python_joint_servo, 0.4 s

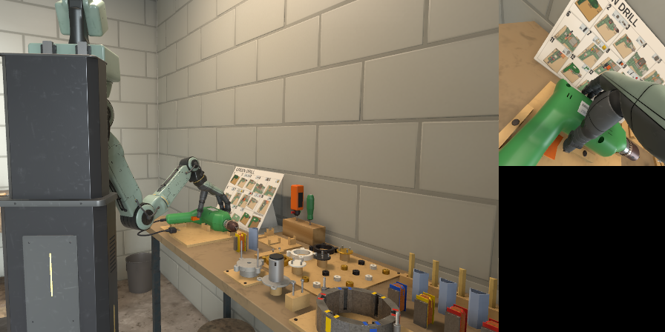R joints 33 22 103 -16 -92 21, 568 -359 66, -2 0 -100, 51 -86 -1, 112, tips 19 -10 148, 27 122 150, 5 122 150, -16 122 146. Torso joints 644. Base. Camera -1029 -437 431, 99 -6 -9, -6 -100 1
arm.servo_j([0.567, 0.391, 1.800, -0.284, -1.614, 0.363])
arm.gripper.move(0.112)
arm.move_thumb(0.019, -0.010, 0.148)
arm.move_index(0.027, 0.122, 0.150)
arm.move_middle(0.005, 0.122, 0.150)
arm.move_ring(-0.016, 0.122, 0.146)
torso.move(0.644)
base.move(0.000, 0.000, 0.000)

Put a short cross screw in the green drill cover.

arm.servo_j([0.581, 0.443, 1.863, -0.280, -1.721, 0.321])
arm.move_thumb(0.019, -0.010, 0.149)
arm.move_index(0.027, 0.121, 0.150)
